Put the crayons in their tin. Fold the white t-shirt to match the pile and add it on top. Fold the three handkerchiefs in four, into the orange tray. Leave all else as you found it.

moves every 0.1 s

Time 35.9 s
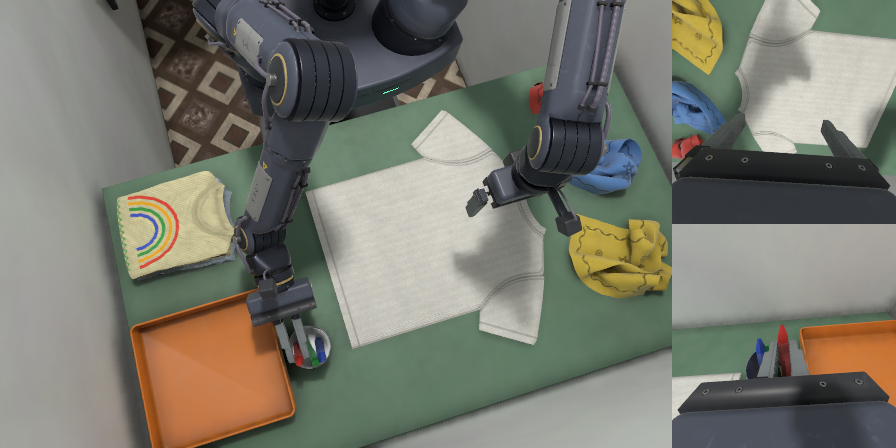C575 R484725248527538411404500471015e493635331 L571702313500600500404500471110e579610384

hold
hold
R500499501499500500518
hold
hold
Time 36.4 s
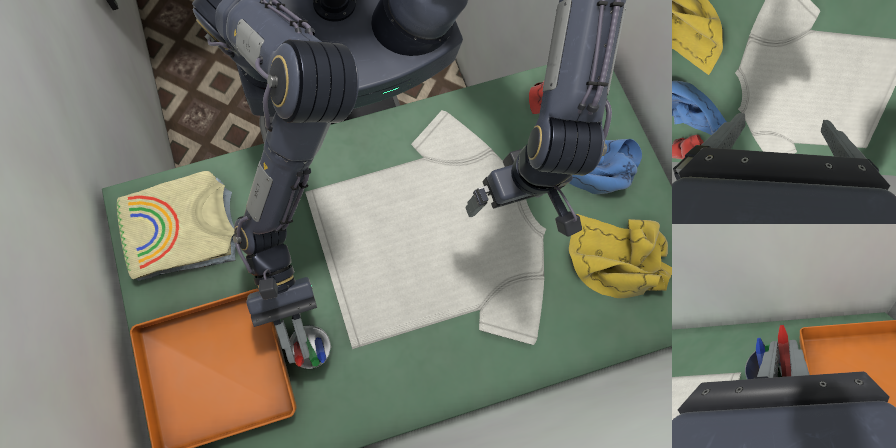C575 R484726248527537411404500471015e493636331 L571702313500600500404500471110e579610384

hold
hold
hold
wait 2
R500494503500500500511 L499501504500500500460
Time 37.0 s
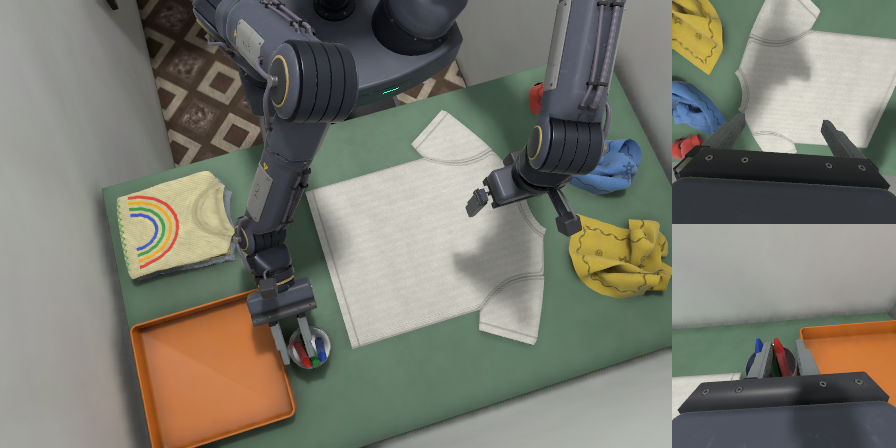C575 R484726248527537411404500471033e493636331 L571702313500600500404500471110e579610384

R500488506e500490507 L498502509500500500460
R501481511501499500500e499482514 L497504516500500500460
R502476517503499501500e496474521 L496507521500500500460
R502480524507500502500e494469526 L495509524500500500460
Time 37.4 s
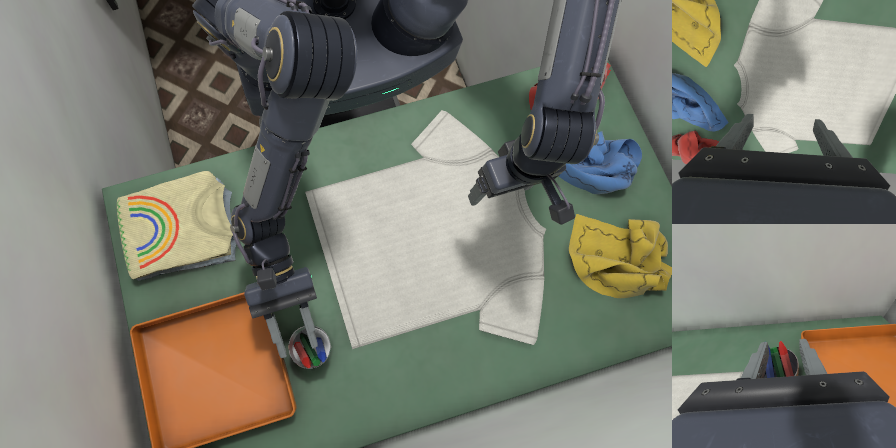C575 R485718253527539412405500470044e492628337 L570705319500600500404500471079e579608387

R503487530510501503500 L494510526500500500465
R505496536514500504500 L493511527
R506502539516500505500 L493511526
R505504540517500505500 L494511526
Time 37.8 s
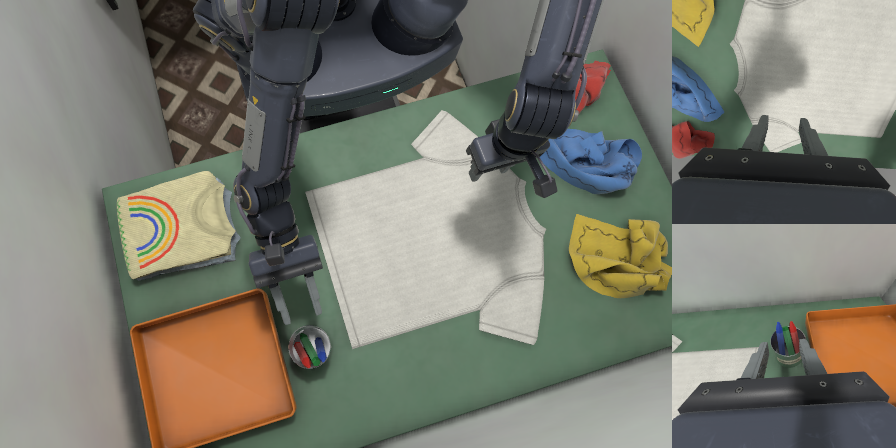C575 R487716268524557421404500470044e488615350 L567710330500600500404500471044e579606393

R505505541518500505500 L495512526
R505505541518500505500 L494512526
R506505541518500505500 L493511527
R506505540517500505500 L493511526
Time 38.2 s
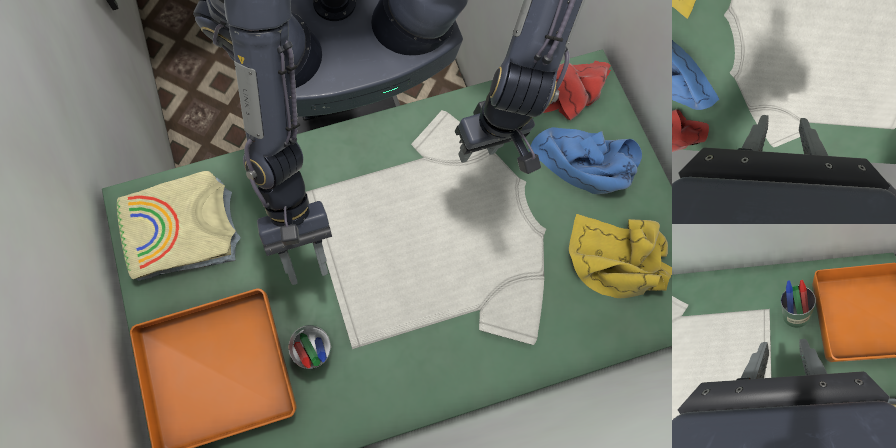C575 R489718286519578440404500471044e476605361 L564715341500600500404500471044e579604398

R506505540517500505500 L494512526
R506505541518500505500 L494512526500499500500
R505505540517500505500 L494511526
R505505541517500505500 L493511526
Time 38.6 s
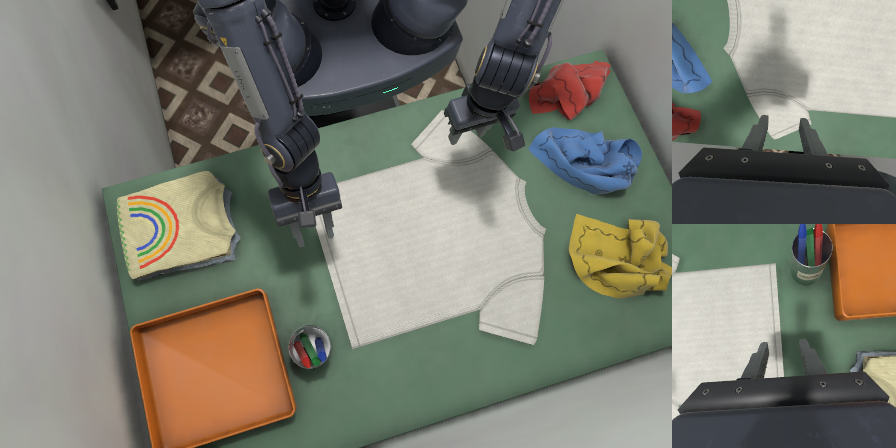C575 R491720303511592462404500471044e462602364 L562721353500600500404500471044e579603401

R505506540517500505500 L494512525
R505511540517500504500 L494514526
R504515538516500504500 L494515524
R501522536514500504500 L493519523
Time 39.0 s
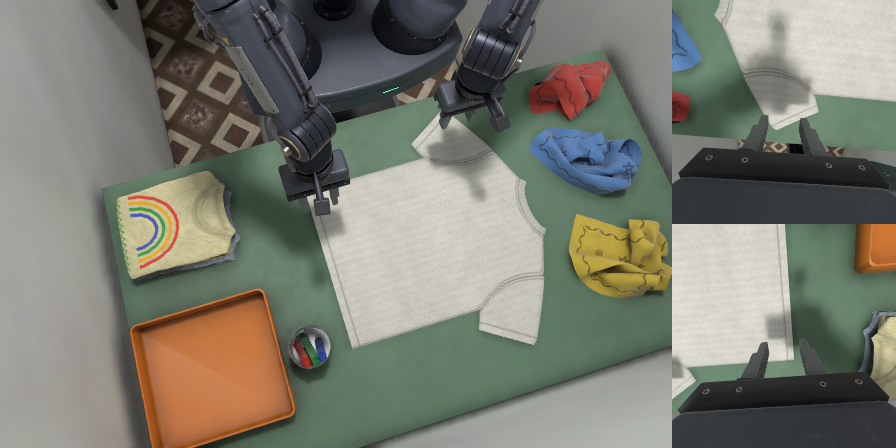C575 R493724318505598482404500471044e460602362 L559726362500600500404500470044e578603401

R500526532512500503500 L494522521
R499529525509500502500 L495524517
R499528518506500501500 L496524512
R500522510503500500500 L498520506
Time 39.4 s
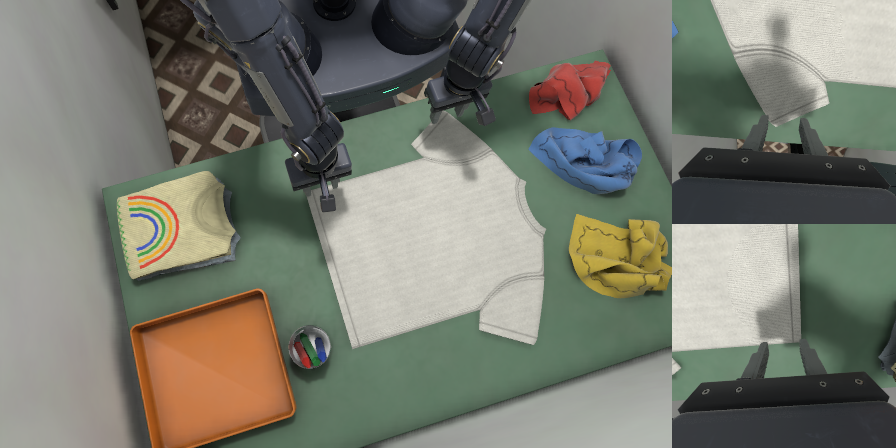C575 R492736331500600498404500470044e468607353 L557736370500600500404500470044e572605390

R499514505501500500500 L499514503499500500500
R499506502 L500507502
hold
hold
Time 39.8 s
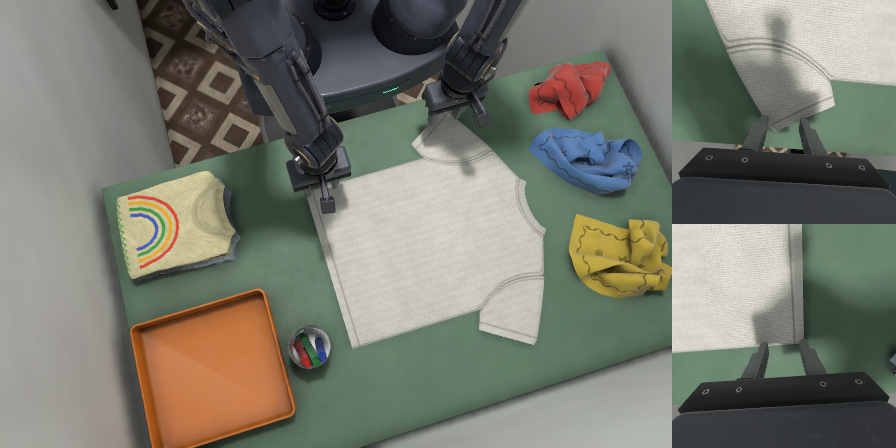C575 R492741332500600500404500471044e471609351 L557741371500600500404500470044e568606385

hold
hold
R500501501 L499501500
R500502501 L499502500
R500504500 L500504501
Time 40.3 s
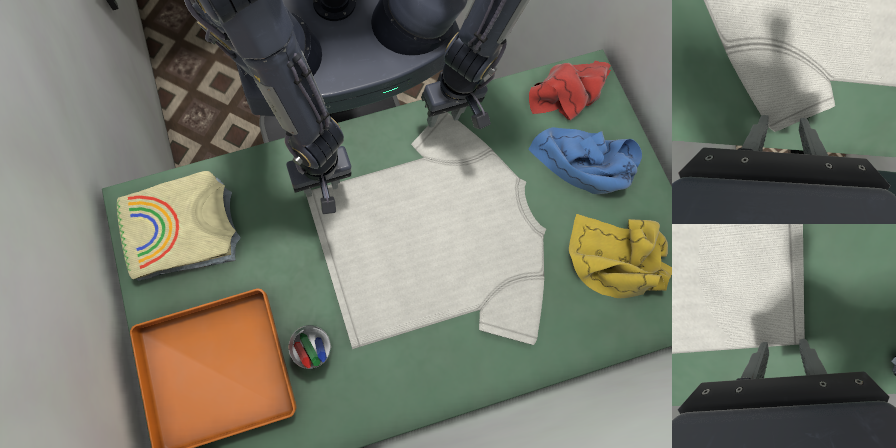C575 R492742332500600500404500470044e472610350 L557742371500600500404500470044e567607384

R500506500 L500506501
R499508501 L500508501
R499509501 L501508501
R500509501 L500508501
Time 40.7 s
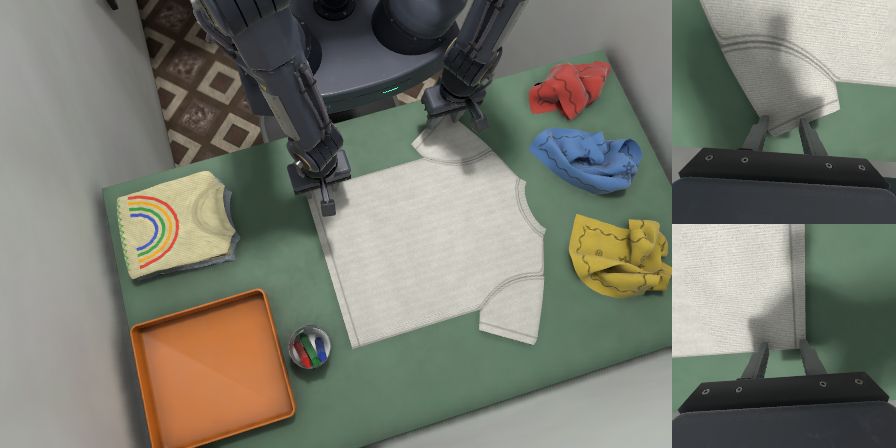C575 R492746332500600500404500470044e475612348 L557746371500600500404500470044e563609378

R500507501 L500507501
R500505501 L500505501
R500503501 L500502501
hold
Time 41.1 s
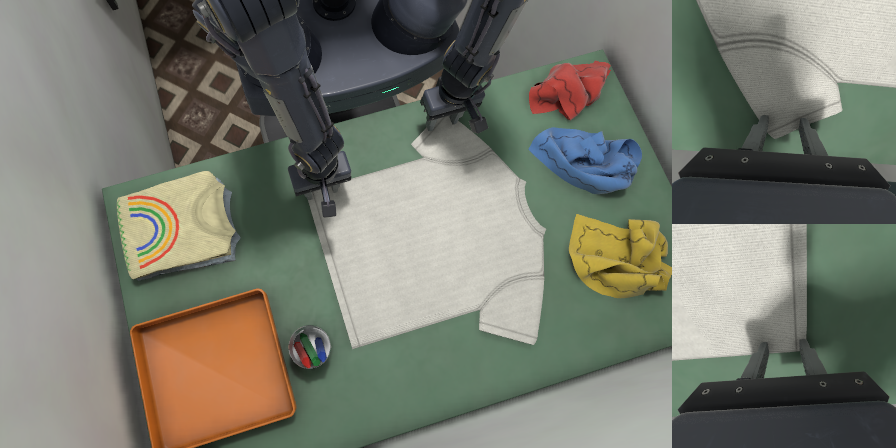C575 R492747332500600499404500470044e477613346 L557747371500600499404499470044e560610375

hold
L500502501501500499500
hold
hold
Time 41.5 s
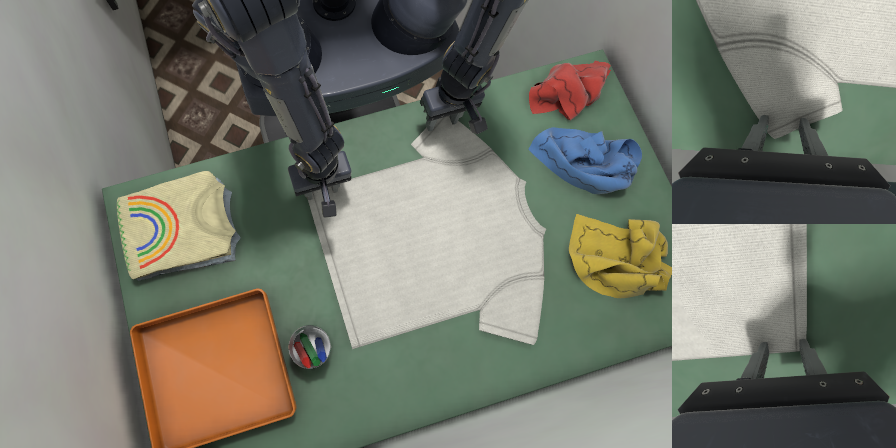C575 R492747332500600499404500470044e477613346 L557747371500600500404500470044e561611376

hold
hold
R500502501501500500497 L500502501500500500497
hold
hold
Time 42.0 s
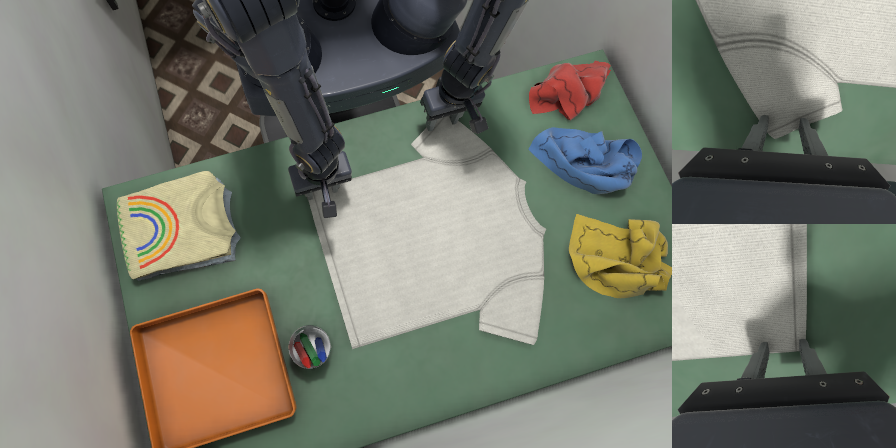C575 R493747332499600500404499470041e477613346 L557747371499600500404499470044e561611376

R499502501500500500497
L500502501501500499497
R500502501500500499497
L501502501500500500497
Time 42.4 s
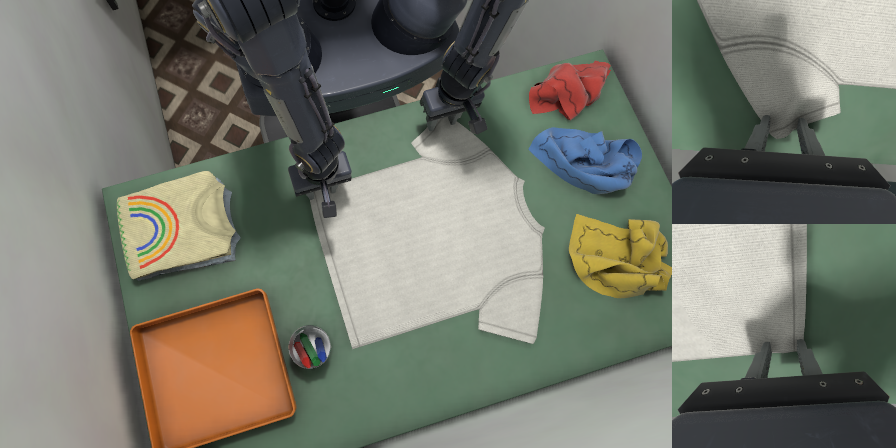C575 R492747332500600500404500470036e477613346 L557747371500600500404500471039e561611376

R500502501500500500497
L501502501500500499497
R500502501501500500497
L500502501501500499497
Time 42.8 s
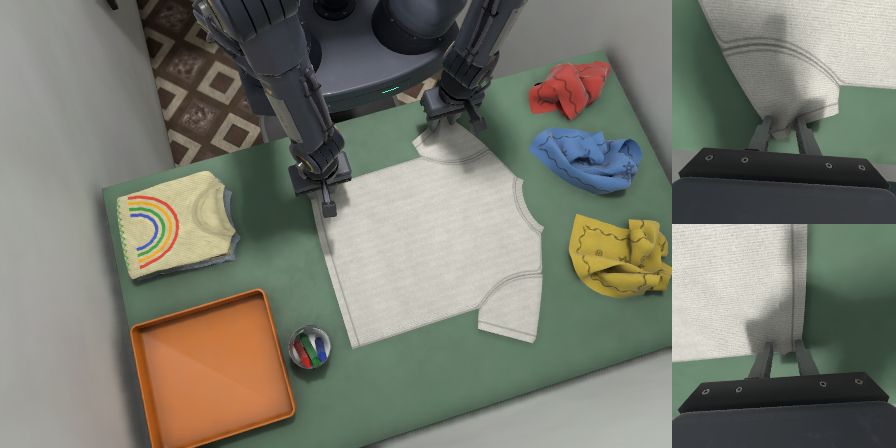C575 R492747332499600500405499470031e477613346 L557747371500600500404500471034e561611376

R500502501500500500497
L501502501500500500497
R500502501500500499497
L501502501500500499497
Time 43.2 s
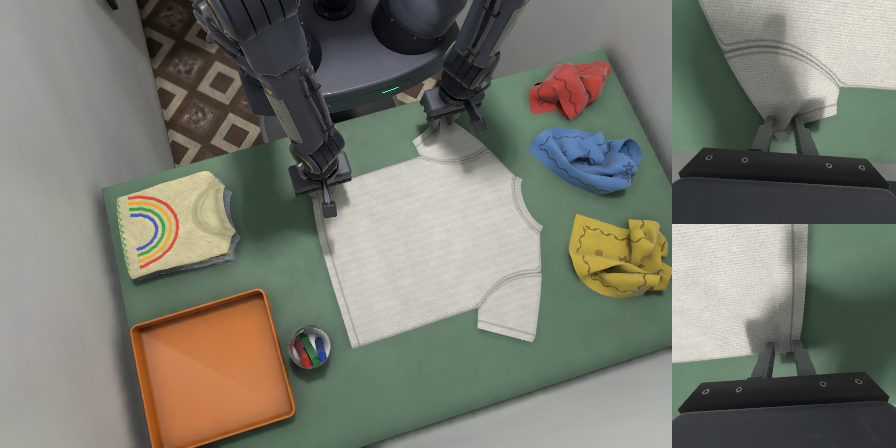C575 R492747332499600500405499470027e477613346 L557747371499600500404499471029e562611376

R500502502500500500497
L501502501500500500497
R500502501501500500497
L501502501501499499497
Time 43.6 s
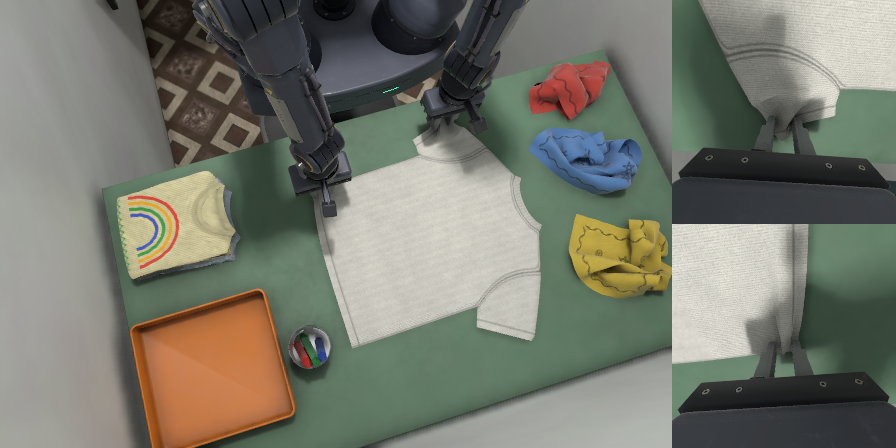C575 R492747332499600500405499470022e477613346 L557747371499600500404499471024e562611376

R499502501500500500497
L500502501500500499497
R500502502500500499497
L501502501500500500497
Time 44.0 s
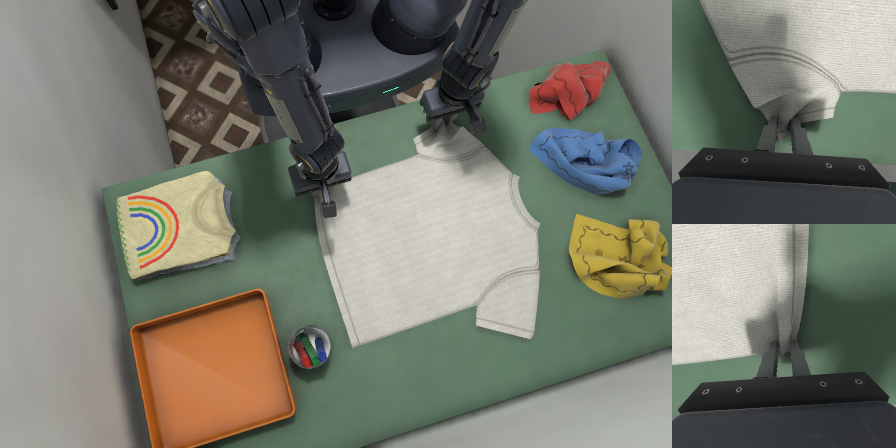C575 R492747332500600499405500470017e477613346 L557747371500600500404500471019e561611376

R500502501501500500497
L501502502500500500497
R500502501500500500497
L501502501501500499497
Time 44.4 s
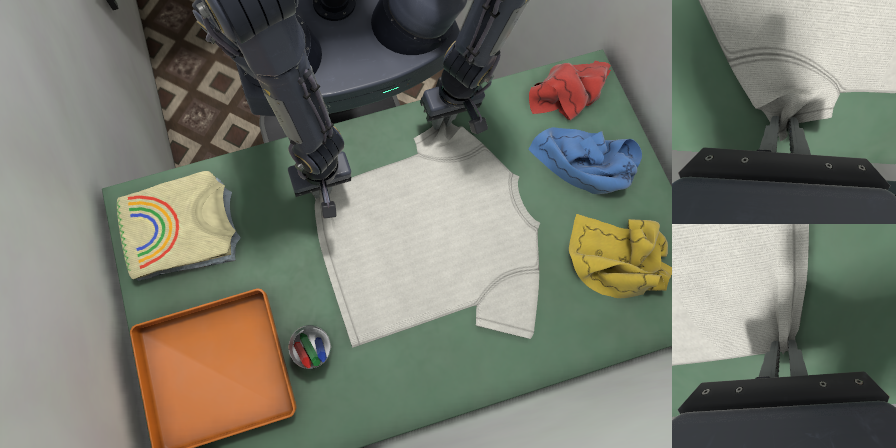C575 R492747332500600500404500470012e477613346 L557747371499600500404499471014e561611376

R500502501500500500497
L501502501500500499497
R500502501501500500497
L501502501500500500497
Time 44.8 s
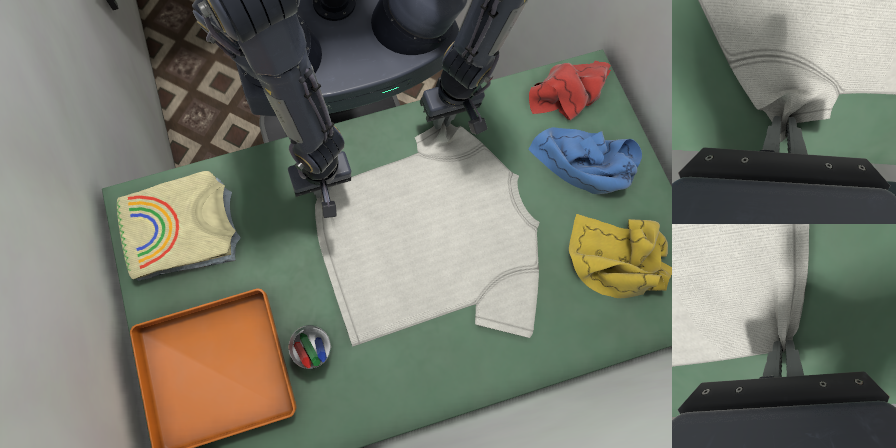C575 R492747332499600500405499470006e477613346 L557747371500600500404500471009e561611376

R500502501500500499497
hold
R500502502500500500500
hold
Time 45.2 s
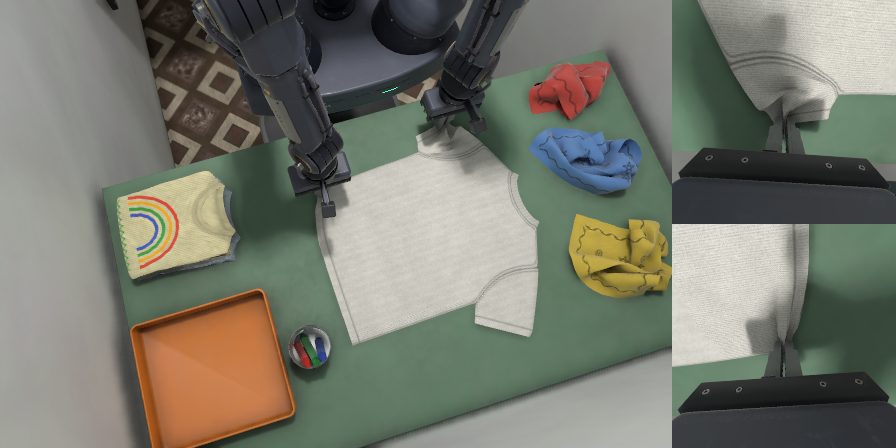C575 R492747332500600500404500470003e476613346 L557747371499600500404499471005e561611376

hold
R500501501501500500504 L501499501501499500497
R500499500502500500500 L501496499502499500500
R501495499504500501500 L502489496503500500500
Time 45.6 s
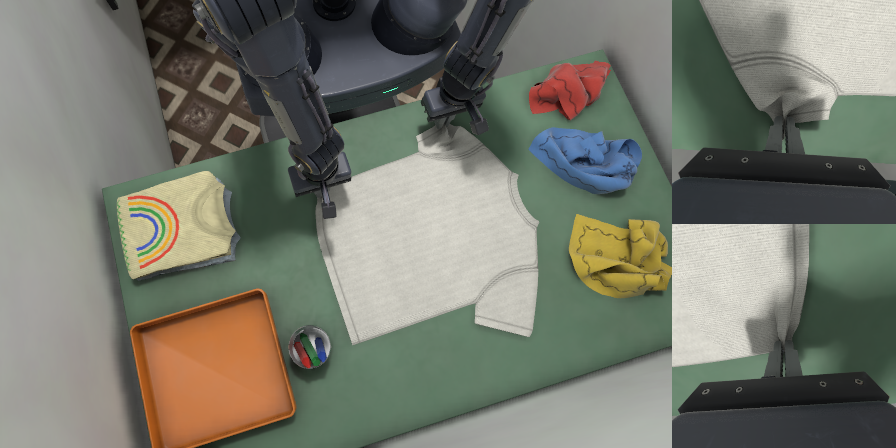C575 R492747332500600501404500470003e475613346 L557746370499600501405500470005e565610377

R501492498505500502500 L502482495504501501504
R501489497505500502500e484499495 L503478493505500501500
R501488495506500502500e484500495 L504477490506500501500
R501489494506500502500 L503479488507500502500
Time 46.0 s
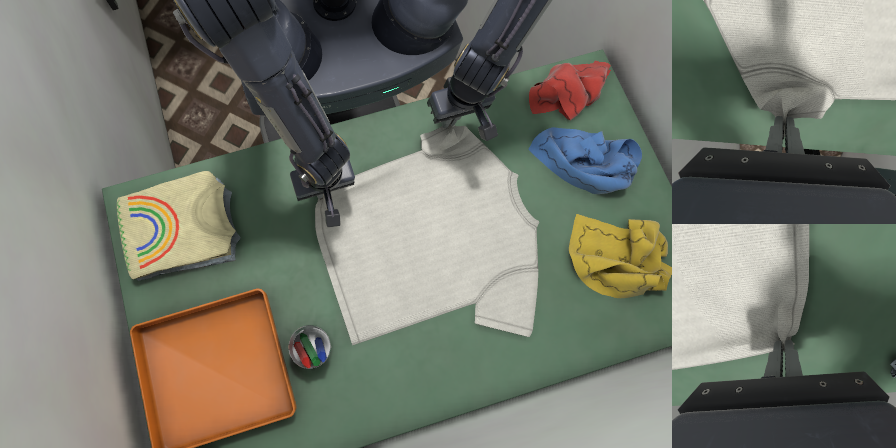C575 R493743330497600509404500470003e469613344 L558738367498600508404501471004e579608388

R502489494507500502500 L504480487507500502500
R502490493506500502500 L505481485506500502500
R502491492506500501500 L505482483505500502500
R503492491506500502500 L505484482506500502500
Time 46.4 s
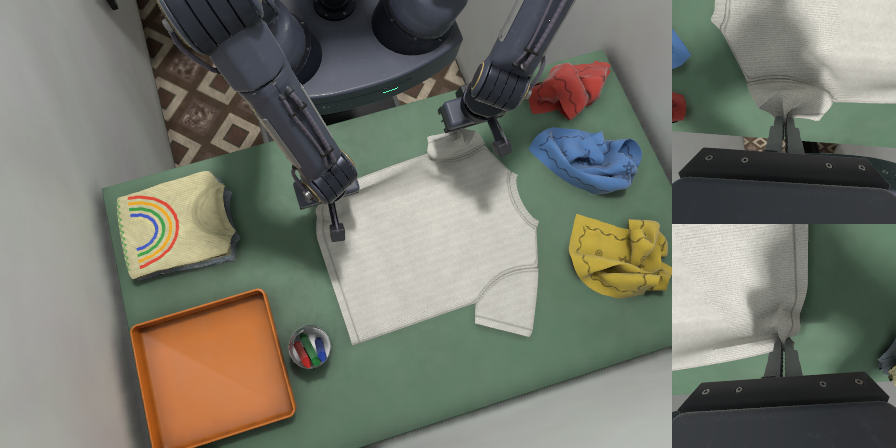C575 R494738327494598519404500470003e466614342 L561729360494598518404500471004e584608391

R503493491506500502500 L506485481506500501500
R503494490506500502500 L507487480506500501500
R503494490507500502500 L507490479506500502500e506509486
R503495490506500502500 L507492478505500502500e506511484
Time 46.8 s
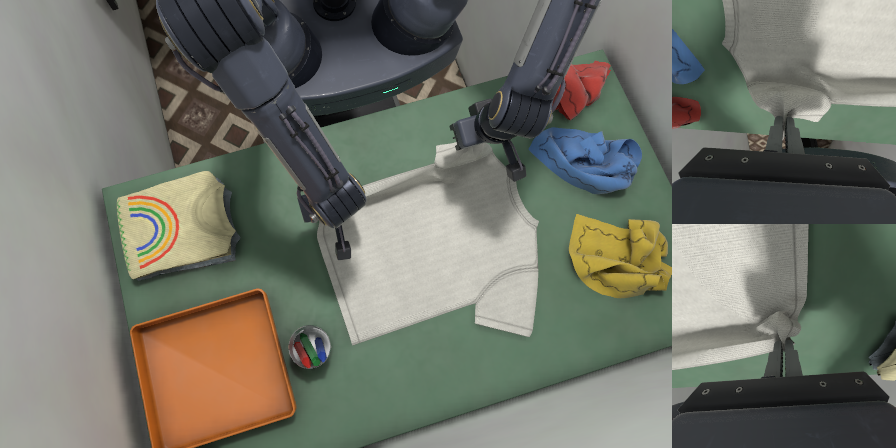C575 R496735322491595528404500470003e467617339 L564723351492596527404500471004e586611387

R503496490506500502500 L508493477505500501500e504512481
R503497490506500501500 L508495477506500501500
R503498489506500501500 L508498477506500502500
R503500489506500502500 L507501477505500502500
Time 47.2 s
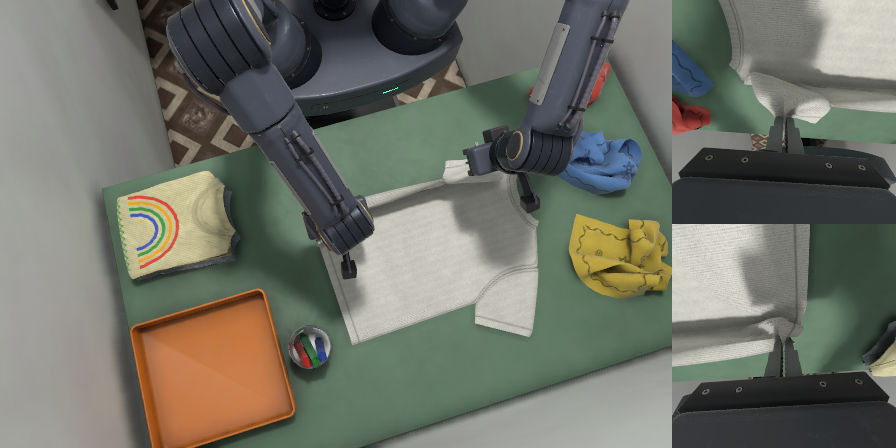C575 R497734317489592537404500471003e469621334 L567721340489593536404500471004e587617378

R504501489506500502500 L507502477505500501500
R503501489506500502500 L508504477506500501500
R503502489506500502500 L508506478506500501500
R503503490507500502500 L507509478506500501500
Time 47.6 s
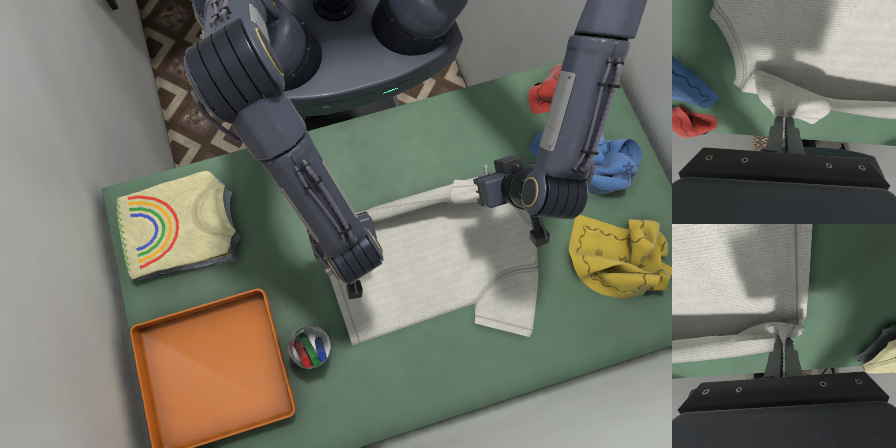C575 R499735312486588546404500471003e472628328 L571723330487589544404500471004e587625368

R503504490506500502500 L506511479506500502500
R503506490506500502500 L506513480506500502500
R503506492506500502500 L506514482505500501500
R502507493507500502500 L506517483505500501500
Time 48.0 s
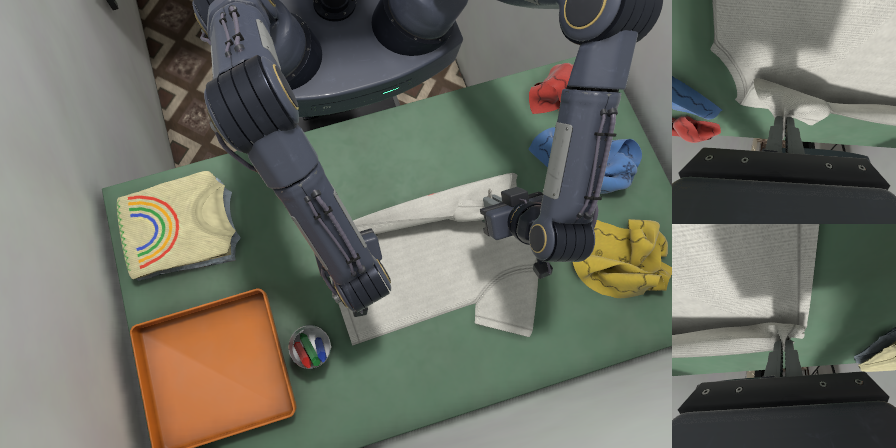C575 R501737307483582555404500471003e476637323 L574729320484584552404500471004e587638357

R502508493507500502500 L505519485506500502500
R502509494506500502500 L505520487506500502500
R501509495506500502500 L504520489506500501500
R501509496506500502500 L503521491505500501500
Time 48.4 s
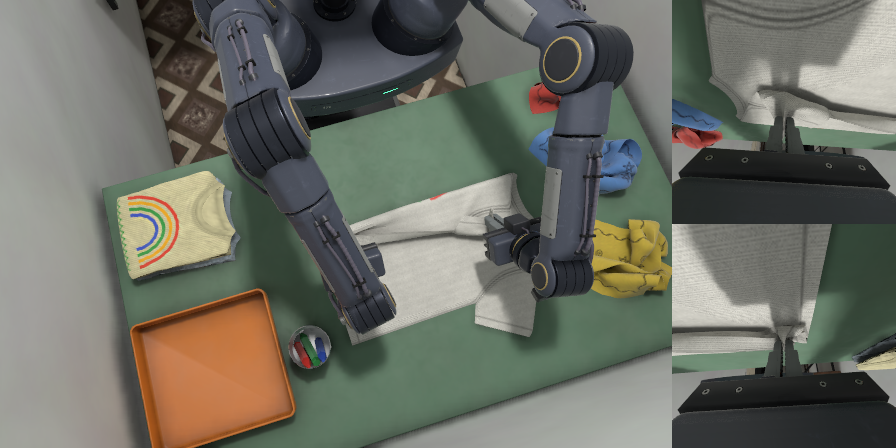C575 R502741305481576562404500471003e479647318 L576736314482579559404500471004e585654348

R501508497505500502500 L502519494505500501500
R500506499504499501500 L501513496504500501500
R500504500 L501507498
R500502500501500500500 L500504500
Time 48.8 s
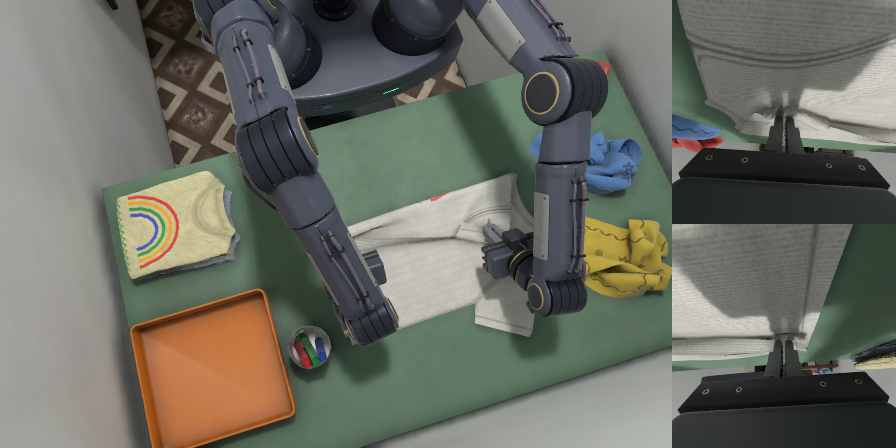C575 R502744303479571567405500470003e481654316 L577744311480574564404500471004e583665344

L500501501500500500500
R499501501
hold
hold
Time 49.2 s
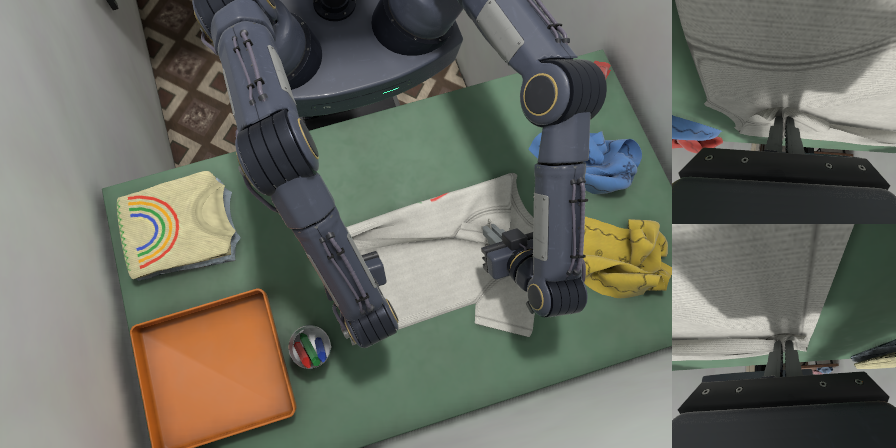C575 R502744303479570568404500470003e481655316 L577744311480574564404500471004e583665344

R499499501 L499497502
R499497502 L499494503
R499494504 L498488505
R499490505 L497482508
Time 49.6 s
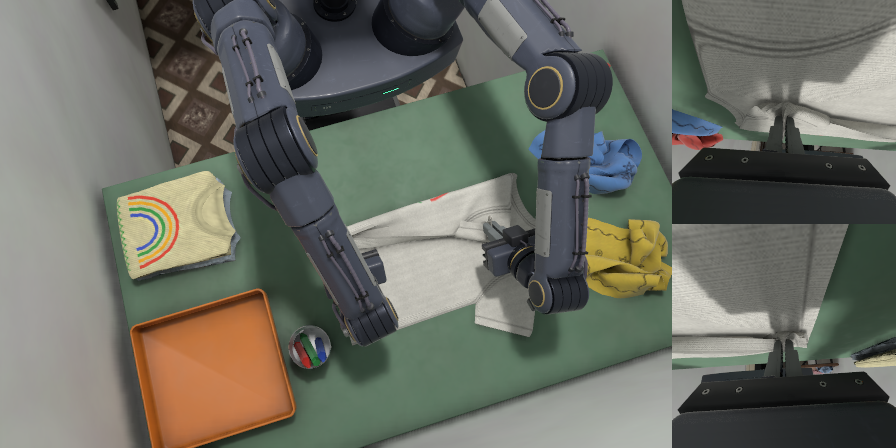C575 R502742304479571568404500471003e480653316 L576741313480574564404500471004e584662345

R498488505 L497478510
R498487506 L497476511
R498487506 L496477512
R497488507 L495478514
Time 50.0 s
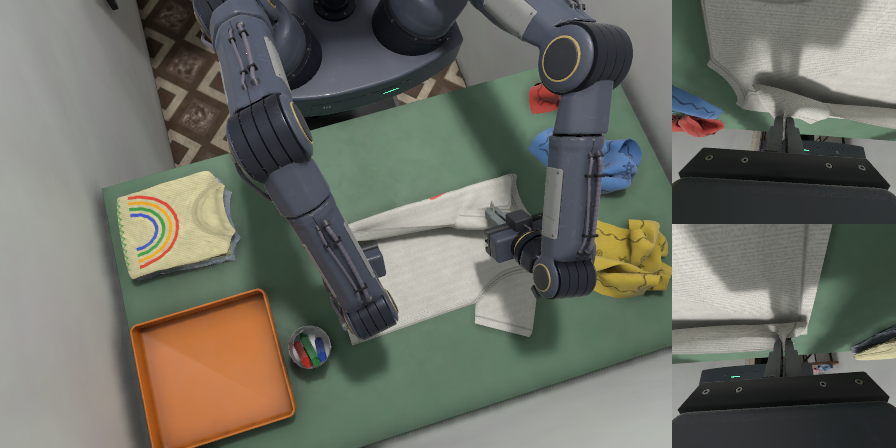C575 R501737306479571568404500470003e479648318 L575731317480574564404500471004e585651349

R497490507 L495480516
R497491508 L494481517
R497491508 L494482517
R497491508 L494482519
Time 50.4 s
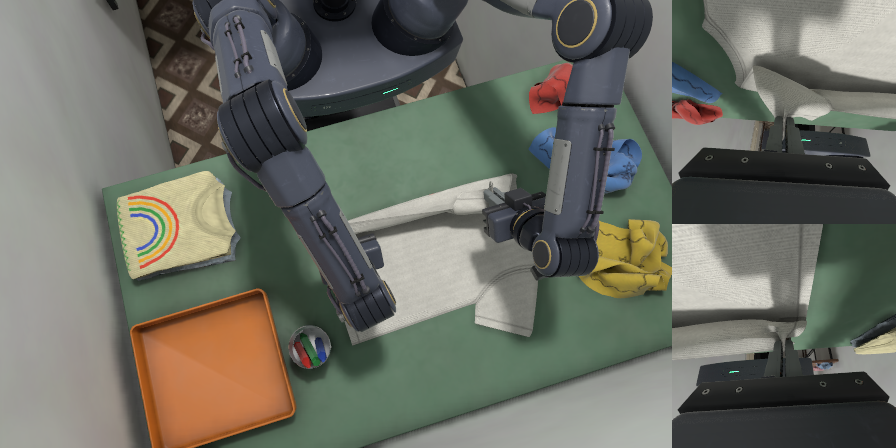C575 R500734309479571568404500470003e477643320 L573724324481574564404500471004e586641355

R497492509 L494483519
R497493509 L493483519
R497493510 L493485520
R497494511 L493488521
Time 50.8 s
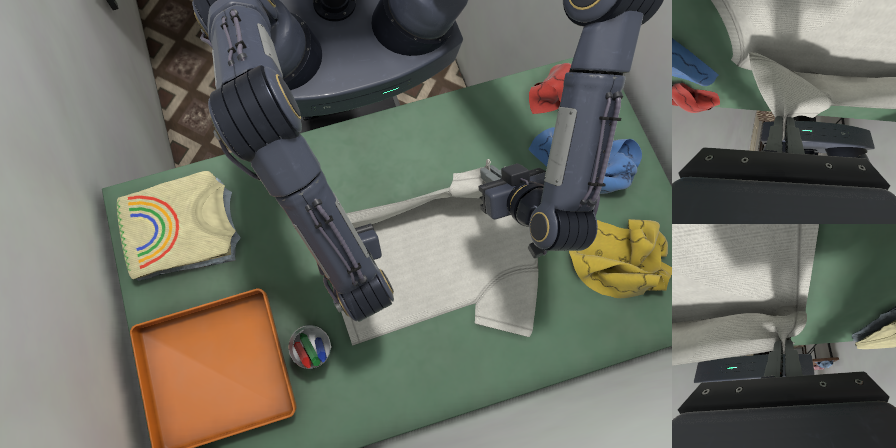C575 R499730313479571568404500470003e476639322 L569716333480574564404500471004e586632361

R496497512 L493492522
R495501514 L493497522
R495506515 L493503520
R495510515 L494509517e505499504
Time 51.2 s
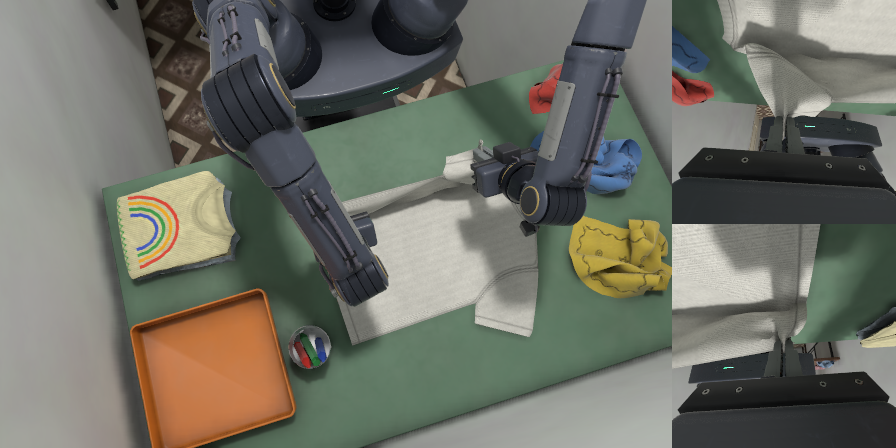C575 R497732319479571568404500470003e474635324 L566716342480574564404500471004e587626367

R496511512 L497513509
R497510506 L500515501
R499508501 L503516493
R500505497 L505515486
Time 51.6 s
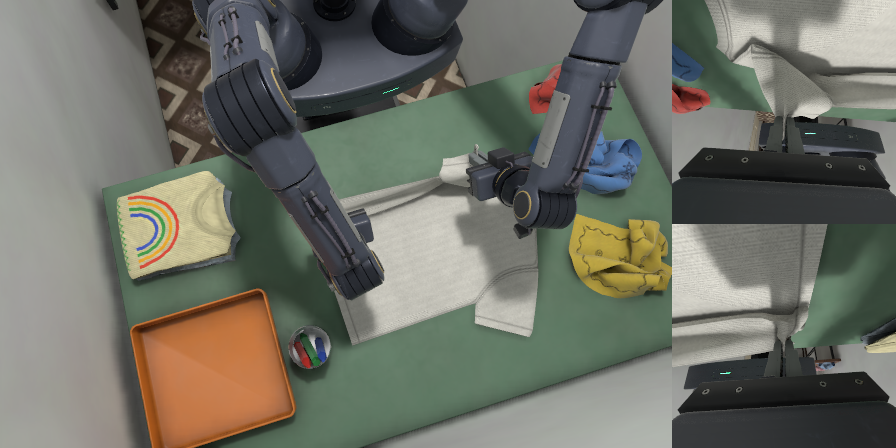C575 R496736321479571568404500471003e474637323 L567723341480574564404500471004e588629364

R501504495 L505515483
R502504494 L505516483
R502503494 L506517483
R502503494 L506516483
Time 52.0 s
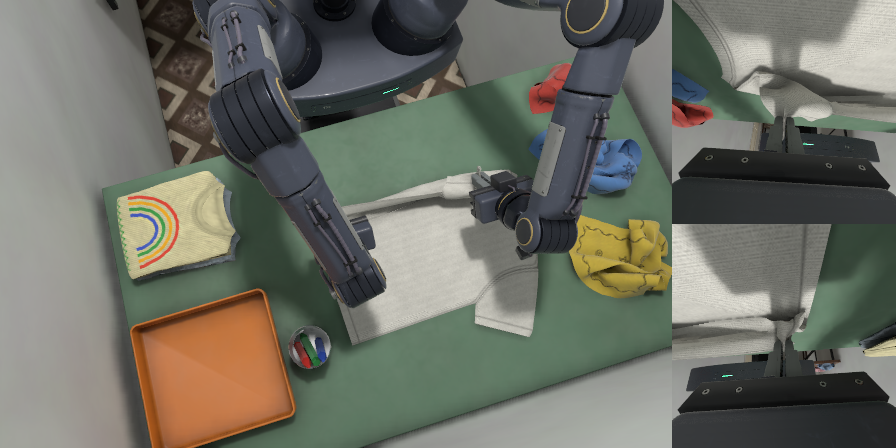C575 R497738318479571568404500471003e476639321 L569731333480574564404500471004e588638358

R502503494 L506516483
R502503495 L506516483
R502503495 L505515484
R501502496 L504513487
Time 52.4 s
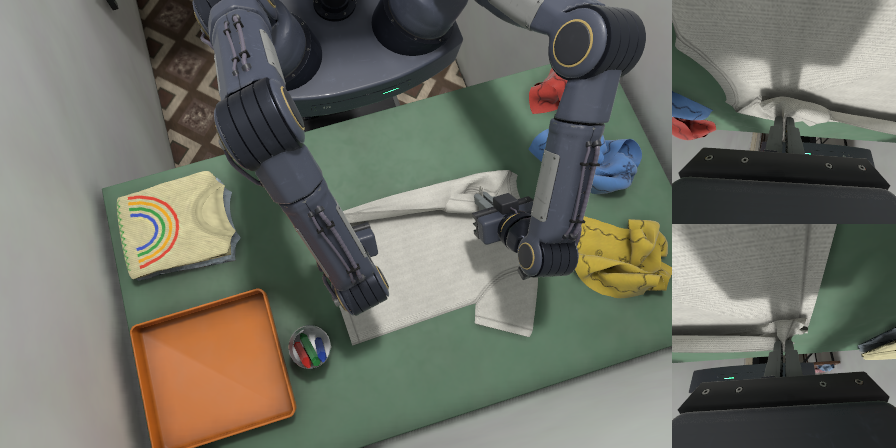C575 R498739315479571568404500470003e477642320 L572737325480574564404500471004e587647352

R500502497 L503509491
R500501498 L502505495
R500500500 L501502498
hold
